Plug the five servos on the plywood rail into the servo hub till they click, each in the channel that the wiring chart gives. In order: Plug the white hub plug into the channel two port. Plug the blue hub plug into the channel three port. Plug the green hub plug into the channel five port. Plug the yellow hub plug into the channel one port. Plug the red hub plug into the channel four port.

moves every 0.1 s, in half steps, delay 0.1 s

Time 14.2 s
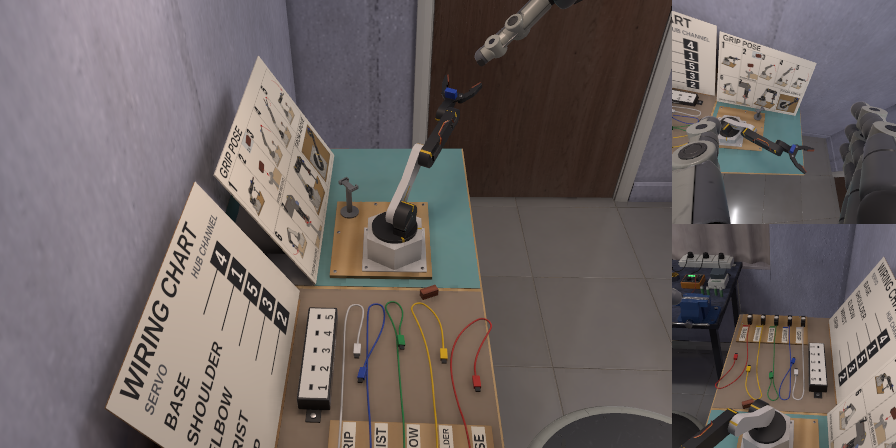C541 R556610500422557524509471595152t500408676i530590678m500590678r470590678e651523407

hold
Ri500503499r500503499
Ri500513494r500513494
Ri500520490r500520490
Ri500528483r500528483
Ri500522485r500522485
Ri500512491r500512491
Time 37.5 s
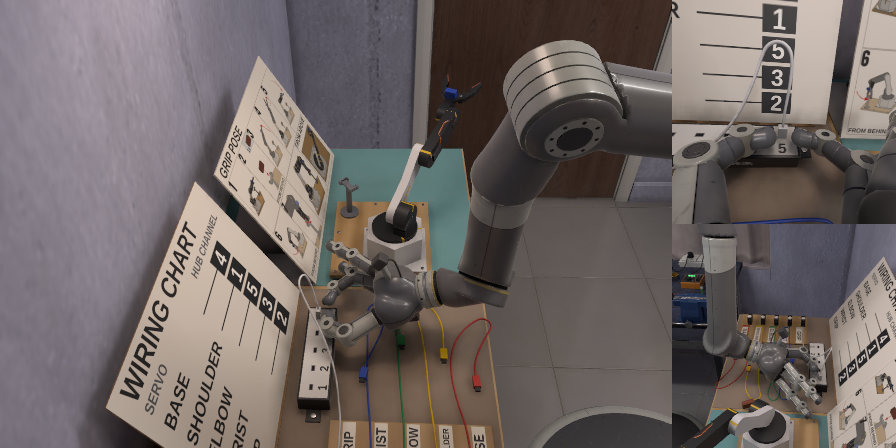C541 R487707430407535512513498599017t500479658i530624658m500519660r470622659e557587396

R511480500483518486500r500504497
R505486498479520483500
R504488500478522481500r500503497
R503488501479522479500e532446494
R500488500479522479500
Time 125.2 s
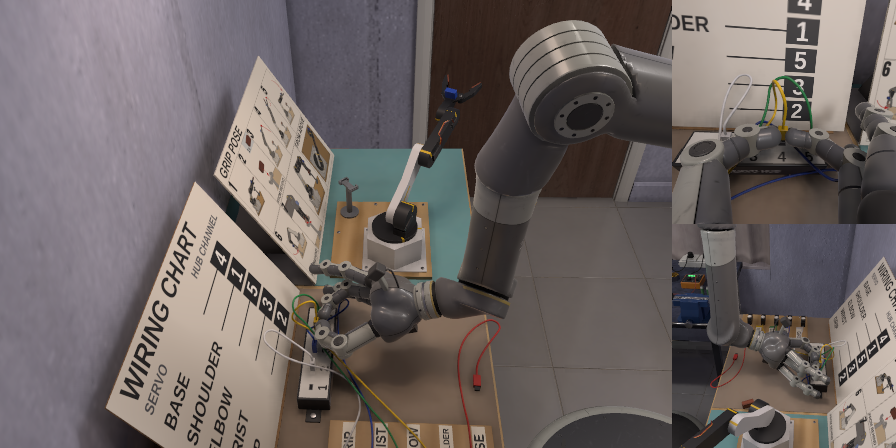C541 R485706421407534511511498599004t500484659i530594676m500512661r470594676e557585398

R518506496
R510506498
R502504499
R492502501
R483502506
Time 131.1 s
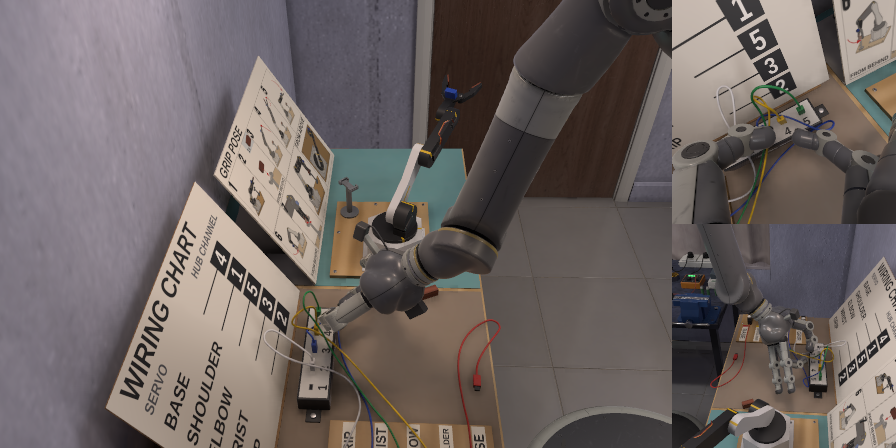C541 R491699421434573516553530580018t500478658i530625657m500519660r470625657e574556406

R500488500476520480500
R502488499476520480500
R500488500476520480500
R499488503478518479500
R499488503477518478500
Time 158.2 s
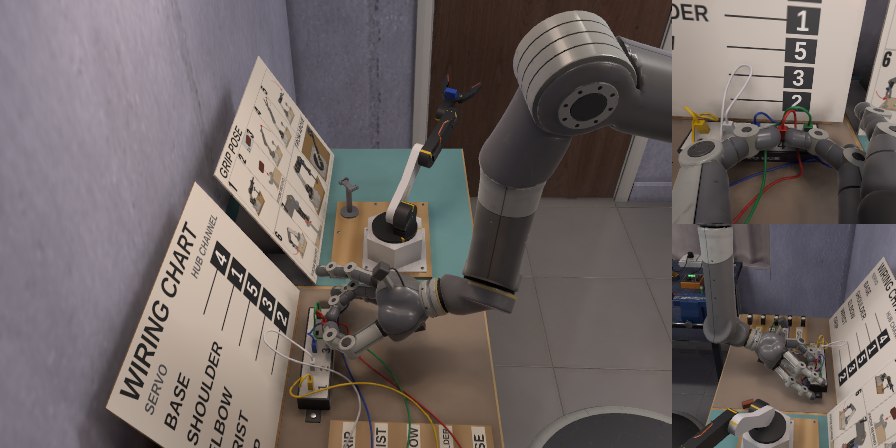C541 R486708421408538510510499599004t500484659i530594676m500511661r470594676e557584399

R487500499
R489498500
R492500501
R494500501
hold
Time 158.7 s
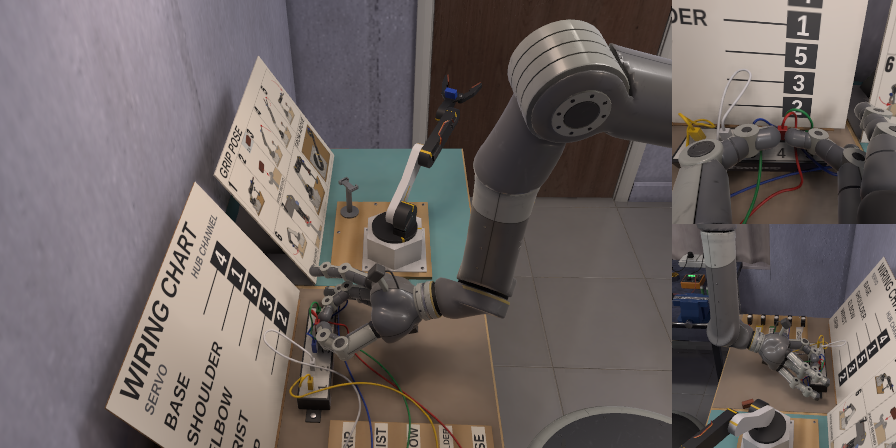C541 R484707421407536510510498599004t500484659i530594676m500511661r470594676e557585399

hold
hold
R502500499499500503500
R502500499500502504500
R500502500
hold
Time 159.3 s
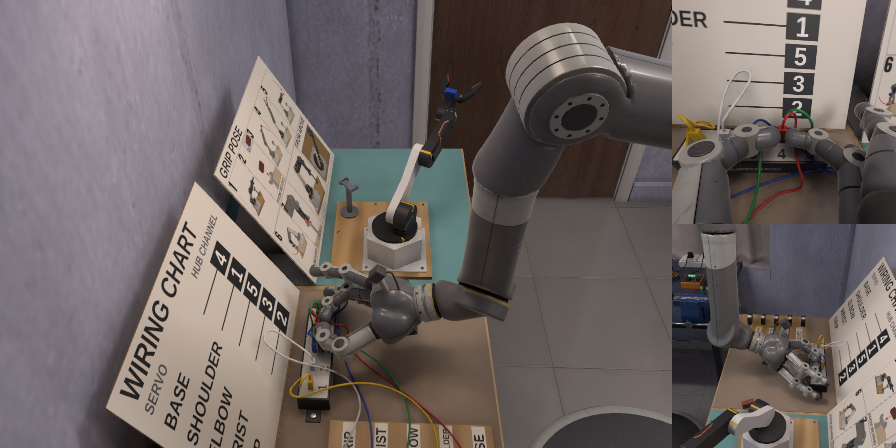C541 R484708421407534511511499599004t500484659i530594676m500511661r470594676e557586399

R500504500
R501506502
hold
hold
Rt500510494m500484491
Rt500512493m500482489
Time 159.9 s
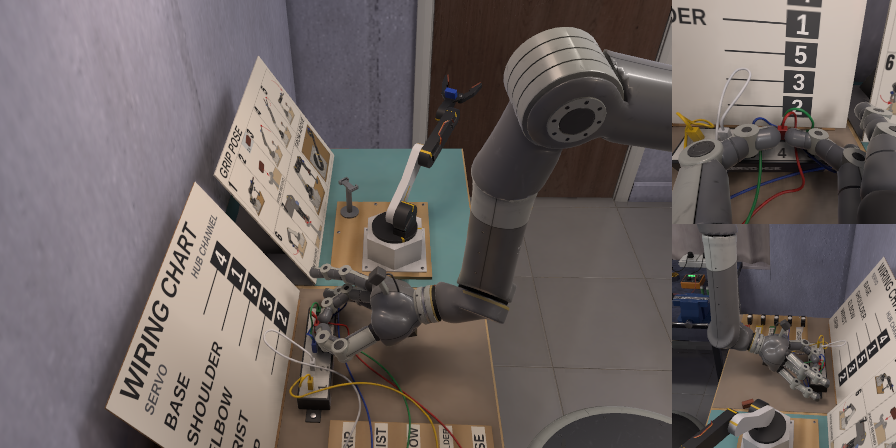C541 R483708421407534511511499599004t500484659i530594676m500511661r470594676e556587399

Rt500514491i500501500m500479486r500501500
R500504500t500516490m500476484
R500506500t500517489m500474482
R500508500
R500510500r500499500
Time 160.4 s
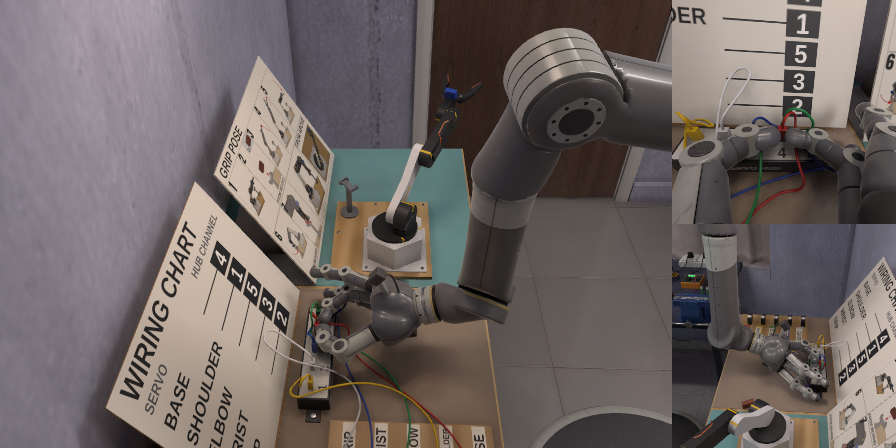C541 R483709421406534511511499599004t500484659i530595676m500511661r470595676e556588399

R500512500
R500512500
hold
hold
R500512500
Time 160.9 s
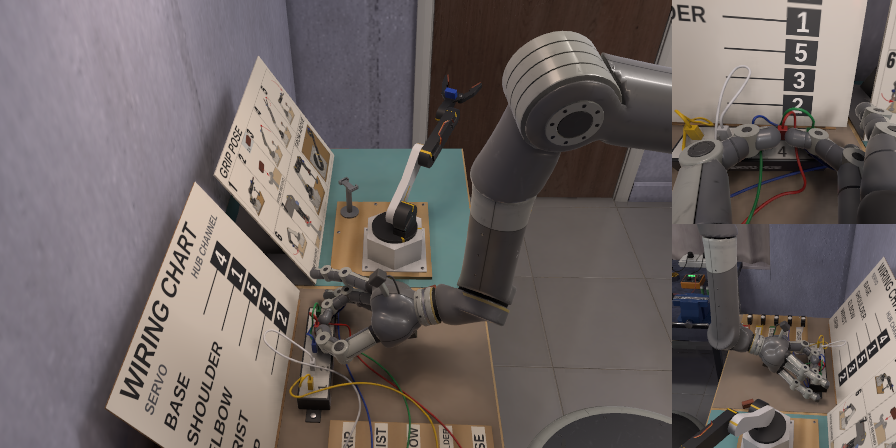C541 R483709421406533511511499599004t500484659i530595676m500511661r470594676e556589400

R500512500e497512493
hold
hold
hold
R500504500
R500502500r500501500
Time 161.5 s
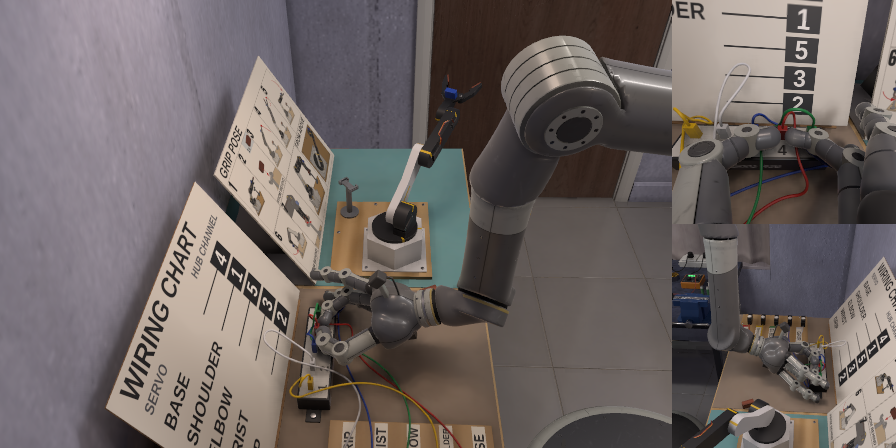C541 R483710421406533511511499599004t500484659i530595676m500511661r470594676e555589399

Rt500512492i500507496m500481487r500508496
Rt500503497i500517491m500495495r500517491
Rt500497499i500522486m500505499r500522487
Rt500496499i500520487m500507499r500517489
R502500499t500496500i500515489m500508501r500513490
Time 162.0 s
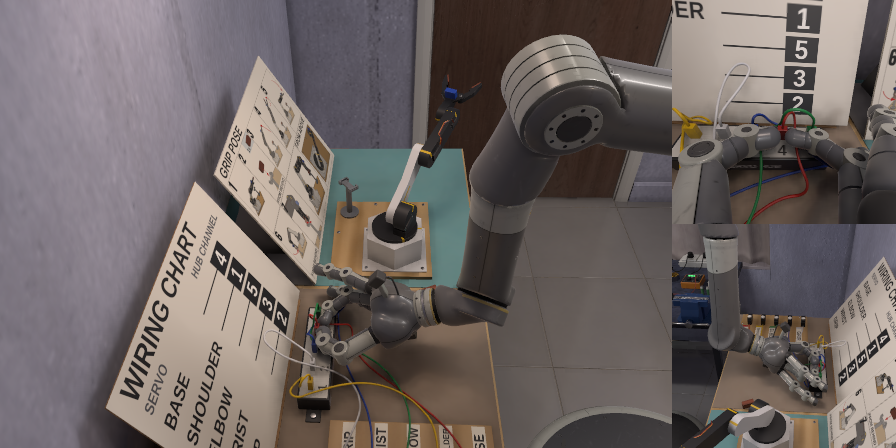C541 R483710421407534511511499599006t500483658i530613666m500512659r470613666e555589399

Rm500504501r500510492
Rt500499500
R502496499t500496500m500504500
R515482500t500495500i500501499m500505500
R531466497499500498500
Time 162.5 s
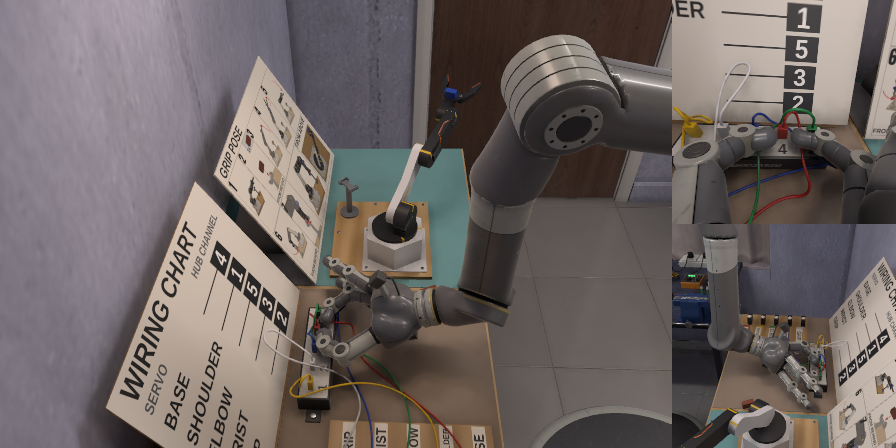C541 R484709421407534511511499599017t500479657i530624657m500519660r470625656e556588399

R546450490499498487500
R552440483497496475500t500496500m500503500
R549438482496496471500t500488502m500511500e569384488
R545444482496496471500t500488500m500512500
R533458485496496477500m500509500
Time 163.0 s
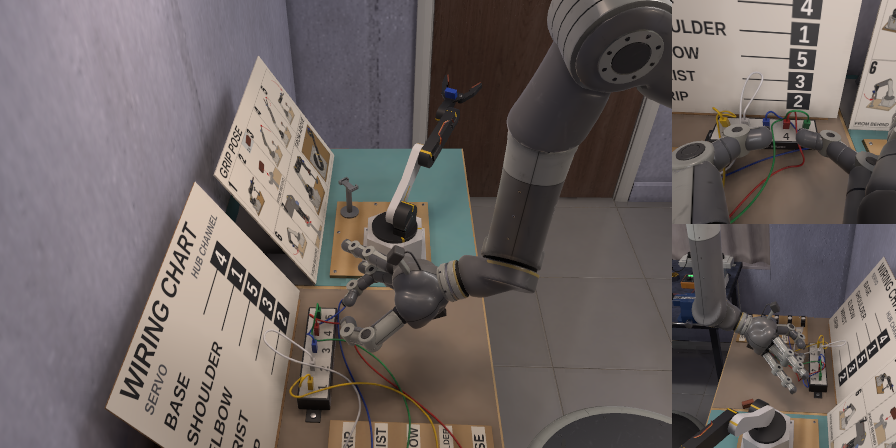C541 R496697418412547508509499600030t500473658i530625657m500526660r470625656e567567397

R523472492498498486500
R512486497501498493500t500498500
hold
hold
hold
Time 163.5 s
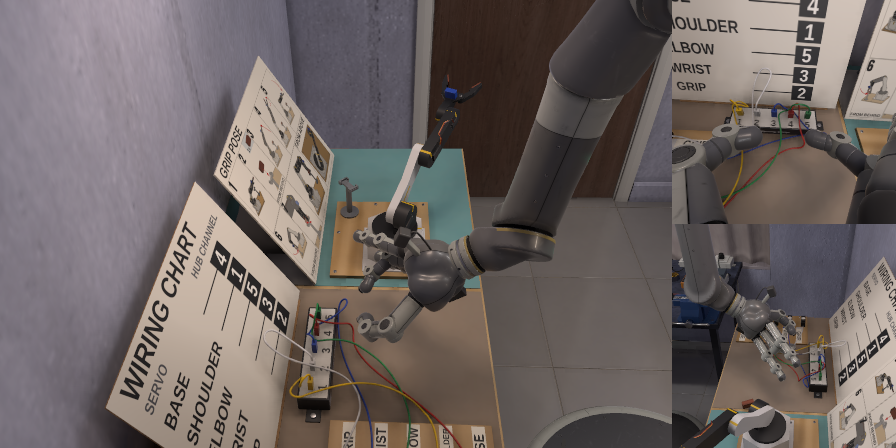C541 R501690415418557506507499600048t500463658i530625657m500534660r470625656e576555397

R500500500
hold
hold
hold
hold
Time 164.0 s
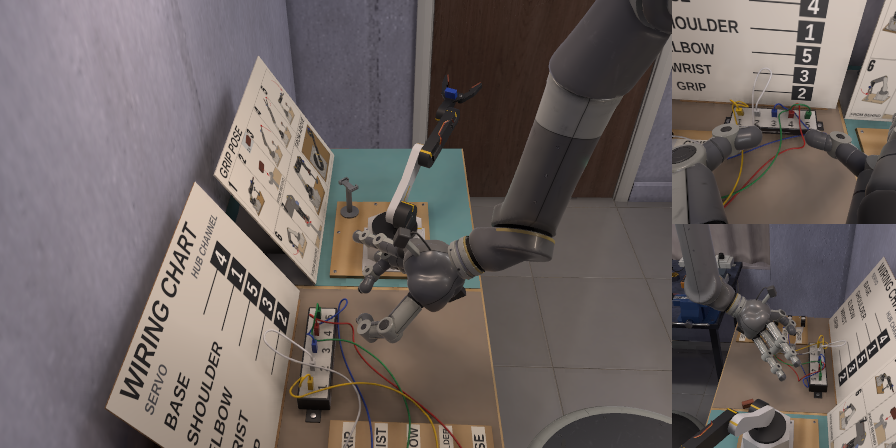C541 R501690415418557506507499600048t500463658i530625657m500534660r470625656e576555397

hold
hold
